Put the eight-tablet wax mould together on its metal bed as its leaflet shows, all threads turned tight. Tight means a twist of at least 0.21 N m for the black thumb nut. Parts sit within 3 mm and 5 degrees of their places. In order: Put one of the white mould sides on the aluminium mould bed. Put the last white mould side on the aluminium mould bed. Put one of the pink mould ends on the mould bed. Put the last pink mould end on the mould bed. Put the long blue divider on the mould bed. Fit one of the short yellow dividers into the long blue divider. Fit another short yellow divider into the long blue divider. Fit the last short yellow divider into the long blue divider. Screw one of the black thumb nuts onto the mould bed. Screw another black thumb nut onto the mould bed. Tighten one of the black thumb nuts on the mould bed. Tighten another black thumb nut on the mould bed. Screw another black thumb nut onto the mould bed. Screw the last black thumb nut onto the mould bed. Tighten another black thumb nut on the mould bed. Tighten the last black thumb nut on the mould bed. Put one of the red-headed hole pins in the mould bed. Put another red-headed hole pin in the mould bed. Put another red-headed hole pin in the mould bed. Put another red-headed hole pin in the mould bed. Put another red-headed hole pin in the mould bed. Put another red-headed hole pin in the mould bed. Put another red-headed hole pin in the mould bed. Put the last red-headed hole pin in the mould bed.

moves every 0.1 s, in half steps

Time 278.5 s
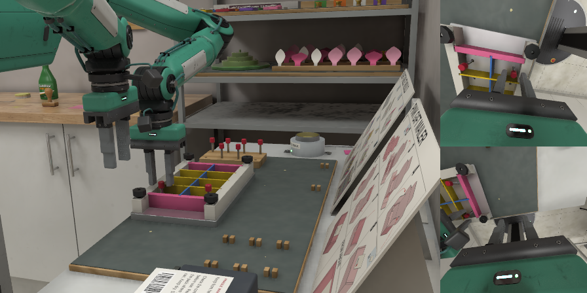C514 R455558458500600501469501405040e447473370 L466582500500600501405500530030e494507586

L513472525
L529472552e493458560
L541482575e481452581
L549494586500500500497e469454590
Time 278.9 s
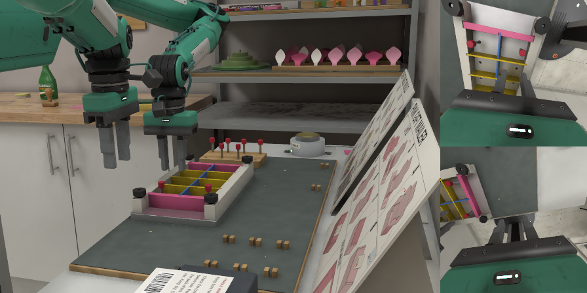C514 R455558458500600501469501405040e447473370 L474578513500600501405500530030e492500598

L552498589e461456593
L552498589e457458584
L552498589e454460577
L553498588e453460570
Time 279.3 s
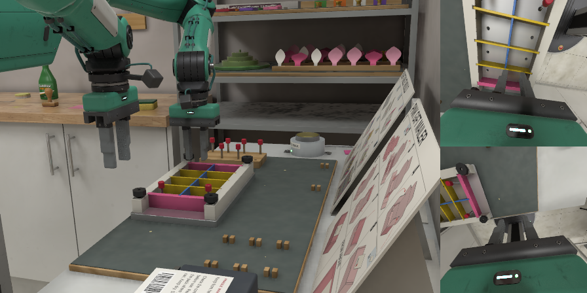C514 R455558458500600501469501405040e447473370 L486578533500600500405500530027e482490617

L551498587
L552498589500500500500
L552496589
L551496587
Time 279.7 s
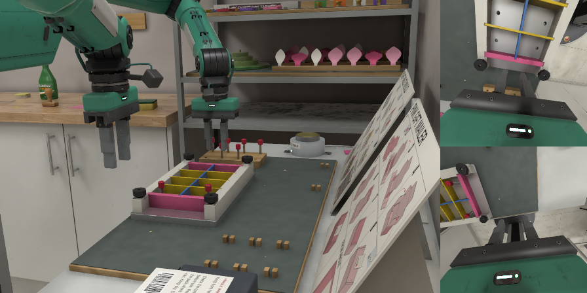C514 R455558458500600501469501405040e447473370 L498578552500600500405500530027e471483630

L550498584
L548498583
L542498573
L534496559
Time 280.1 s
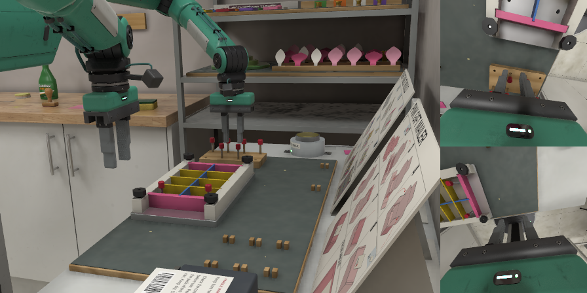C514 R455558458500600501469501405040e447473370 L508578570499600500405499530027e462479637

L522496539
L511498522
L502498508
L499498502
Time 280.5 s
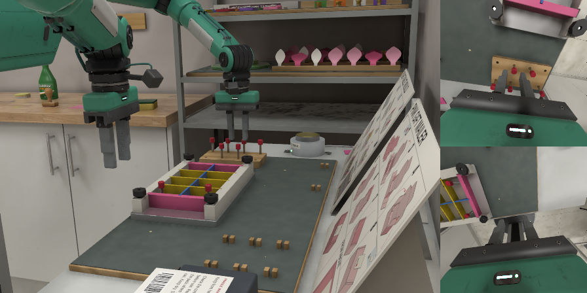C514 R455558458500600501469501405040e446473370 L511578574500600500405500530027e460478638

L498498499
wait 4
L497498496
hold
hold
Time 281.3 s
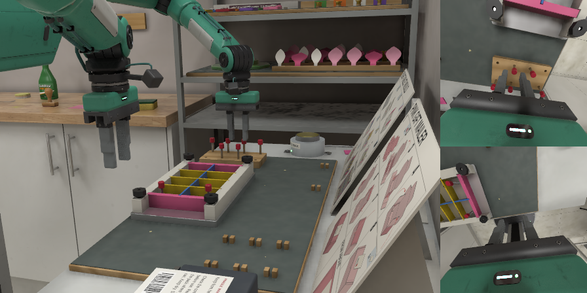C514 R455558458500600501469501405040e447473370 L511578574500600500405500530027e460478638

hold
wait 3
L496512500498502499500
L493524501
L494526499500500500500
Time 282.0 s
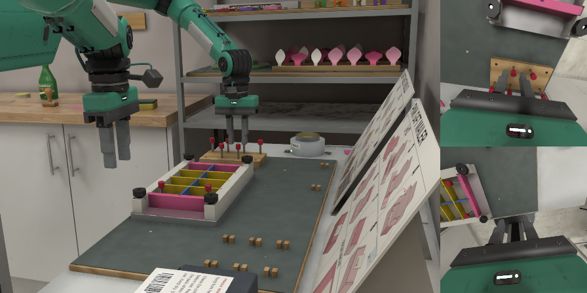C514 R455558458500600501469501405040e447473370 L510581574500600500405500531027e461479638

L496522498e514504491
L498512499e510500494
hold
hold
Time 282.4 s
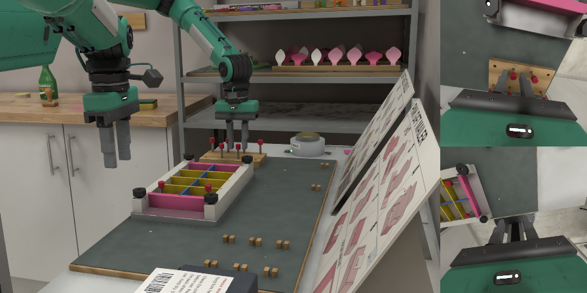C514 R455558458500600501469501405040e447473370 L510584574500600500405500531027e462479637

L496496498500500500483
hold
L498498499
hold
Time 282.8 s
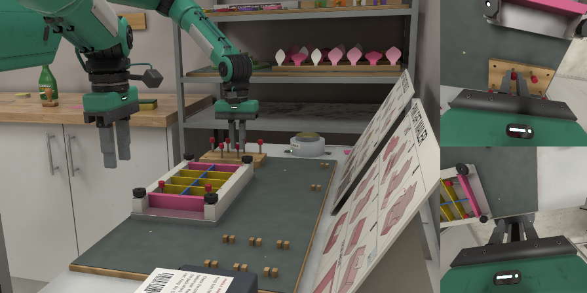C514 R455558458500600501469501405040e447473370 L510584574500600500405500531013e462479637

L498496499
L498486499
L498470499
L497444496
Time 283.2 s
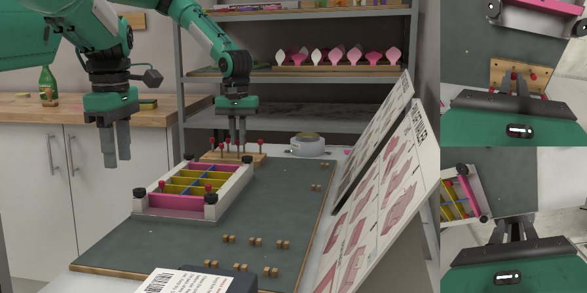C514 R455558458500600501469501405040e447473370 L510579574500600500405500531013e461478638

L493424487
L489430458
L483448427
L479472404
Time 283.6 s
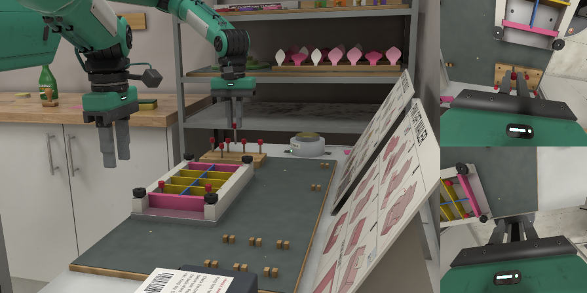C514 R454558458500600501469501405040e446473370 L508566563500600500405500531013e461476637

L477490395e568514450
L476498394
L477498395
L476498394
